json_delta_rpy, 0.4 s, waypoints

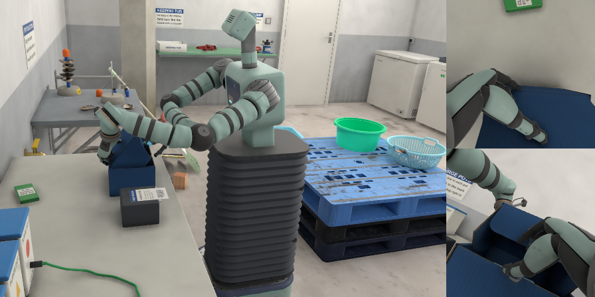R 468 187 136, 68 48 -55, 64 -2 77, 29, tips 12 10 105, 13 67 105, 6 37 62. L 604 214 134, -37 -76 -54, -54 -30 79, 57, tips 12 11 103, 13 -80 106, 5 -37 62. Base. Camera 622 1556 668, -28 -89 -36, -96 28 6

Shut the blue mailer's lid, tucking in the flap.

{"right": {"position": {"x": -6.3, "y": -0.3, "z": -16.0}, "rotation": {"roll": 0.0, "pitch": 0.0, "yaw": -0.2}, "grip": 0.38, "thumb": {"thumb_x": 0.4, "thumb_y": -0.5, "thumb_z": -0.9}, "index": {"index_x": 0.0, "index_y": 2.1, "index_z": 0.0}, "middle": {"middle_x": 0.0, "middle_y": -0.1, "middle_z": -0.3}}, "left": {"position": {"x": -6.1, "y": -6.6, "z": -6.0}, "rotation": {"roll": 5.6, "pitch": -10.2, "yaw": -0.3}, "grip": 0.68, "thumb": {"thumb_x": -0.1, "thumb_y": -0.7, "thumb_z": 0.3}, "index": {"index_x": -0.2, "index_y": 5.3, "index_z": 0.8}, "middle": {"middle_x": 0.0, "middle_y": 0.3, "middle_z": 0.6}}, "base": {"forward": 0.0, "left": 0.1, "turn_left": 0.1}}
